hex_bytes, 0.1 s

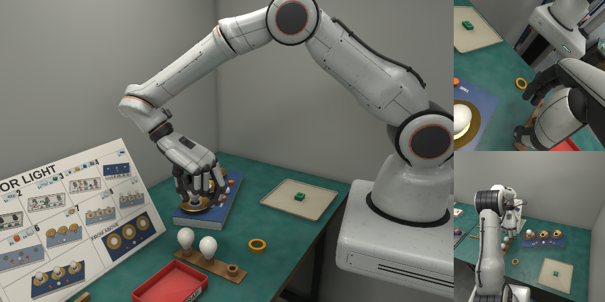R -82 460 802, 1 100 0, 96 -1 -29, 55, tips 21 28 177, 34 104 178, 9 104 178, -14 57 94, -30 55 85. Base. Camera 594, 0 37 93, 100 1 0

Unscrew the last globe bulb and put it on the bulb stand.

8917817ED7FB7F598B998800800800800800800800800800800800800800800800800800800
